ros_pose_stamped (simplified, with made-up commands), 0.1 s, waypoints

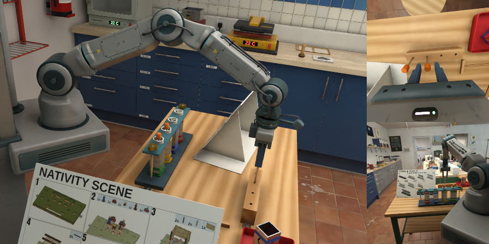R 505 -483 147, 0 0 -100, -77 -64 0, 34. Base. Camera -243 -1072 714, 54 71 -45, 82 -57 8
pose: {position: {x: 0.5052, y: -0.4832, z: 0.1466}, orientation: {x: -0.904, y: 0.427, z: -0.002, w: 0.001}}
gripper: {position: 0.0344}
base: {forward: 0.0000, left: 0.0000, turn_left: 0.000}

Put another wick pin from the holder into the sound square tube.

pose: {position: {x: 0.5055, y: -0.4829, z: 0.1469}, orientation: {x: -0.905, y: 0.426, z: -0.001, w: 0.001}}
gripper: {position: 0.0094}
base: {forward: -0.0002, left: 0.0000, turn_left: -0.001}
